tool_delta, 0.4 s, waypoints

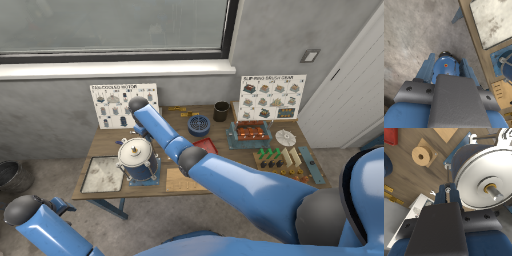R -209 696 468, 0 100 0, -55 0 -83, 12. L -497 730 124, -14 99 10, 58 0 81, 58. Base. Head -13 53. Camera 953, 0 80 60, 100 0 0

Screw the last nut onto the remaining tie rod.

R502499499500500505510 L499501500500500501500 B500500500 E501500
